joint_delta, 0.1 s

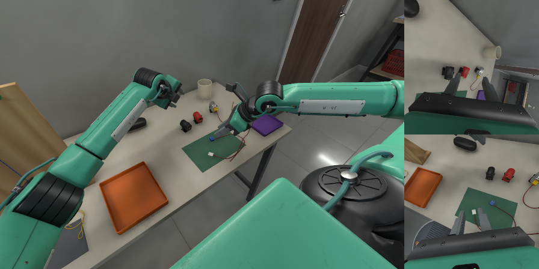R joints 59 98 -67 135 -98 44 10, 450 -375 953, 51 32 -80, 52 -86 -2, 30. L joints 71 -19 -62 55 -131 61 78, 678 -340 979, 37 -60 -71, 7 -74 67, 52. Torso joints 592. Camera 120 -53 1386, 57 -42 -70, -59 -80 0

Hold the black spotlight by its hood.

R492491490496479489506500 L508492473464522464492500
